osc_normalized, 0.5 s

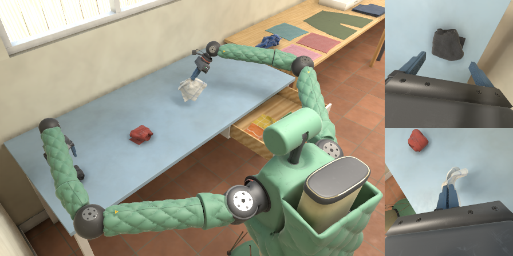R 927 -73 1032, 14 58 -80, 97 -23 0, 3. L 755 762 940, 0 0 -100, -20 98 -1, 105. Base. Camera -438 757 2031, 64 -39 -66, -52 -85 -1

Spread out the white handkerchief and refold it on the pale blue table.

[0.052, 0.313, -0.028, 0.005, -0.003, 0.543, 0.99, 0.000, 0.000, 0.000, 0.000, 0.000, 0.000, -0.91, 0.000, 0.000, 0.000]
